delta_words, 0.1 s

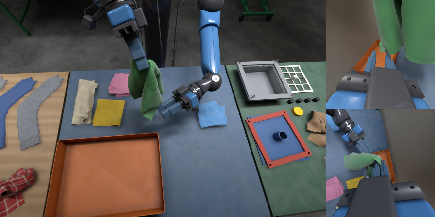R -36 311 254, 37 69 -62, -1 -67 -74, 6. L 28 495 195, -84 11 -54, -40 56 73, 28. Base. Camera 704, 5 92 39, 100 -6 0

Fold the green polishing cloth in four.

R right 0 L down 4 open 3 B500500500
